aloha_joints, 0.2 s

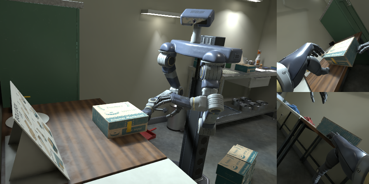R joints -6 -27 -14 105 82 -19 -92, 373 22 767, 52 43 -74, 58 47 67, 96, tips 15 -37 106, 22 130 106, 4 130 108, -12 131 104, -31 125 83. L joints 56 23 -9 108 87 -99 -50, 427 276 984, 45 -48 -75, -52 54 -66, 59, tips 15 -10 124, 21 -83 125, 4 -84 125, -13 -84 122, -28 -86 109. Torso joints 520. Base. Camera 1017 1045 1358, -48 -83 -29, -87 48 8
[0.981, 0.401, -0.151, 1.879, 1.512, -1.729, -0.878, 0.61, 0.015, -0.010, 0.124, 0.021, -0.083, 0.125, 0.004, -0.084, 0.125, -0.013, -0.084, 0.122, -0.028, -0.086, 0.109, -0.110, -0.470, -0.242, 1.838, 1.427, -0.335, -1.599, 1.00, 0.015, -0.037, 0.106, 0.022, 0.130, 0.106, 0.004, 0.130, 0.108, -0.012, 0.131, 0.104, -0.031, 0.125, 0.083, 0.520, 0.000, 0.000, 0.000]

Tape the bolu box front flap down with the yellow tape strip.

[0.999, 0.380, -0.135, 1.961, 1.483, -1.717, -0.811, 0.69, 0.015, -0.007, 0.124, 0.021, -0.087, 0.125, 0.004, -0.088, 0.125, -0.013, -0.088, 0.122, -0.027, -0.088, 0.109, -0.097, -0.398, -0.245, 1.805, 1.335, -0.348, -1.487, 1.00, 0.015, -0.037, 0.106, 0.022, 0.130, 0.106, 0.004, 0.130, 0.109, -0.013, 0.130, 0.105, -0.031, 0.125, 0.083, 0.520, 0.000, 0.000, 0.000]
